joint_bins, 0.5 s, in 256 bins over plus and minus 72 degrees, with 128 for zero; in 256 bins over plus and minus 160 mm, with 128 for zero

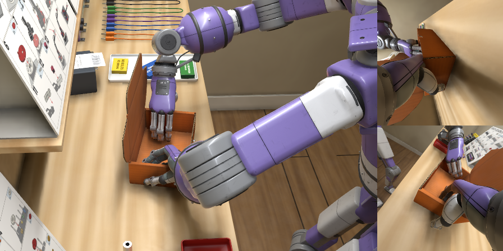R joints 71 30 -67 68 91 -69 -73, 486 -100 20, -1 -8 -100, -15 99 -7, 66, tips 15 6 125, 21 87 125, 3 88 125, -12 88 121. L joints 91 43 -127 108 150 39 -130, 471 102 21, 75 14 -65, -15 99 3, 6, tips 14 -38 123, 21 -58 124, 4 -58 125, -13 -59 121. Torso joints 481. Base. Camera 176 978 909, 18 -76 -62, -97 -26 4

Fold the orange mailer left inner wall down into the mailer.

128 129 128 130 128 128 129 181 128 128 128 128 128 128 128 128 128 128 128 128 136 136 130 140 132 123 131 17 127 134 129 128 123 130 128 124 129 128 127 128 128 128 128 128
